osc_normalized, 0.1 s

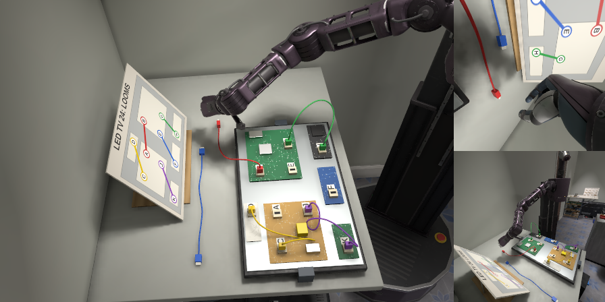R 293 -661 108, -70 -30 -65, 56 -80 -24, 9, tips 13 24 105, 13 54 105, 6 36 63, -8 33 56, -18 33 50. Base. Camera 1019 -71 1040, -50 -38 -78, -55 83 -6

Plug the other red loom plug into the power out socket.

[0.000, 0.000, -0.006, 0.000, 0.000, 0.000, 0.79, 0.000, 0.000, 0.000, 0.000, 0.000, 0.000, 0.000, 0.000, 0.000, 0.000, 0.000, 0.000, 0.000, 0.000, 0.000, 0.000, 0.000, 0.000]
